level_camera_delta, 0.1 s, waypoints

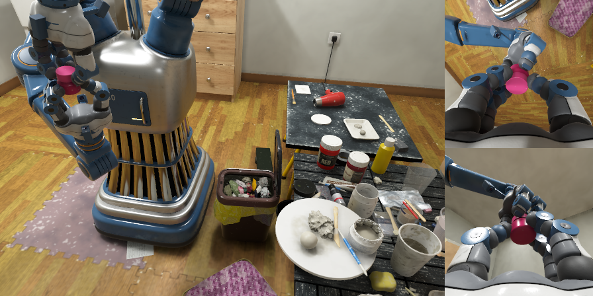R -269 240 513, 9 -97 -21, -91 0 -41, 19, tips 0 -20 114, 19 18 115, -19 24 117. L -264 202 504, -20 97 14, 85 25 -46, 19, tips 0 22 115, 16 -18 116, -19 -21 117. Camera 777, 1 59 81, 100 -1 0

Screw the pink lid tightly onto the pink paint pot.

R501500501500500501486t500515490i494488493m506482491 L500499499494535504484t500482489i497514492m506517490
